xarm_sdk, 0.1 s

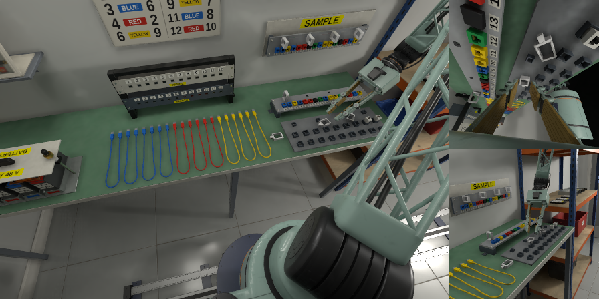R 558 -431 912, -17 69 -71, -97 -24 0, 37. Base. Camera 48 195 1579, 53 -12 -84, -22 -98 0
arm.set_servo_cartesian([558.0, -431.4, 912.0, 179.9, 45.0, -76.0])
arm.set_gripper_position(178)
base.move(0.0, 0.0, 0.0)

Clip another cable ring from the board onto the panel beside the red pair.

arm.set_servo_cartesian([556.7, -428.0, 909.0, 179.8, 45.0, -76.0])
base.move(0.0, -0.1, 0.0)
